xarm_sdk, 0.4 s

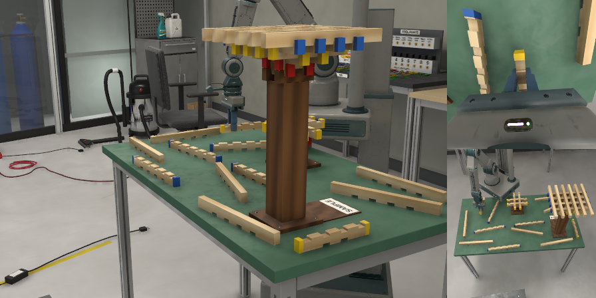R 367 133 842, 0 1 -100, 56 -83 0, 17. Base. Camera -81 2083 1293, 23 -94 -26, -97 -24 -1
arm.set_servo_cartesian([367.0, 133.5, 841.5, -179.7, -0.5, 34.2])
arm.set_gripper_position(134)
base.move(0.0, 0.0, 0.0)

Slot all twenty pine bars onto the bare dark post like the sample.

arm.set_servo_cartesian([372.2, 222.2, 889.1, -179.9, -0.3, 36.6])
arm.set_gripper_position(2)
